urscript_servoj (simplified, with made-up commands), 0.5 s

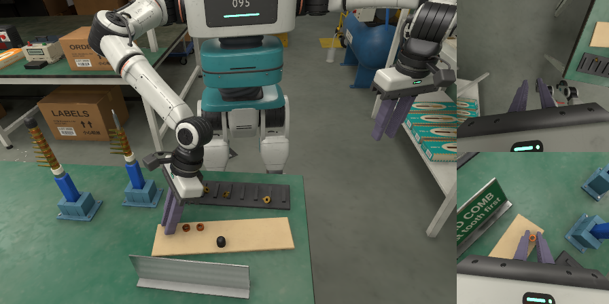R joints 93 14 -127 69 -95 69 123, 584 -210 24, 18 -36 -92, -90 -44 0, 18. L joints 96 58 -93 95 -82 95 -131, 457 324 177, -10 -3 -99, 21 -98 0, 26. Torso joints 364. Base. Camera 1028 -31 590, -79 -3 -62, 1 100 -6
right: servoj([1.6286, 0.2447, -2.2095, 1.2105, -1.6653, 1.2109, 2.1507])
right: rq_move(219)
left: servoj([1.6690, 1.0105, -1.6229, 1.6508, -1.4339, 1.6655, -2.2861])
left: rq_move(203)
set_torso([0.364])
set_base([0.000, 0.000, 0.0000])

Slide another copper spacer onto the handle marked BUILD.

right: servoj([1.7360, 0.2929, -2.1771, 1.3214, -1.6369, 1.2793, 2.1425])
right: rq_move(222)
left: servoj([1.6693, 1.0113, -1.6227, 1.6524, -1.4339, 1.6655, -2.2853])
set_base([0.000, 0.000, -0.0001])
